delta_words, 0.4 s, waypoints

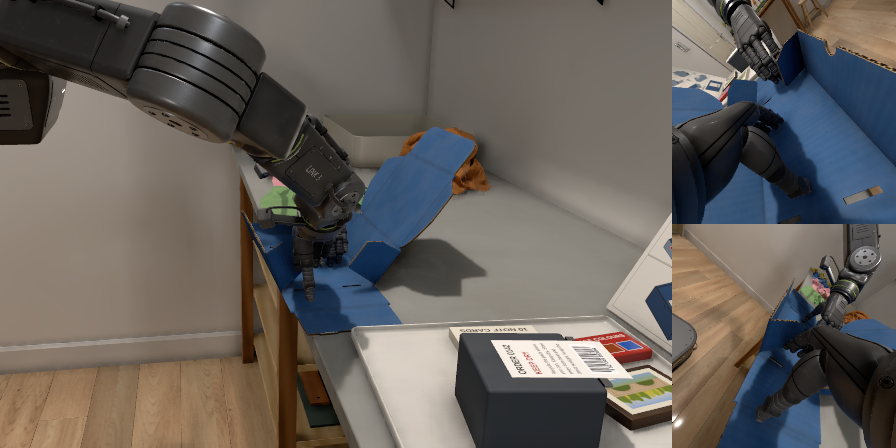R -35 358 924, -1 100 9, -18 -9 98, 81, tips 12 -10 103, 17 86 105, 4 90 105, -11 90 102, -23 88 86. L -26 377 1099, 2 100 -2, -38 3 93, 81, tips 13 8 102, 18 -90 104, 4 -90 105, -11 -90 102, -24 -88 86. Base. Camera 390, 1 28 96, 100 -3 0

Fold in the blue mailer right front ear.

R left 3 down 1 away 5 tipaway 0t500501501i501505498m500500500r500500500l500500500 L left 1 down 10 cw 1t494498500i500500500m500499500r500501500l501500500 B500500500
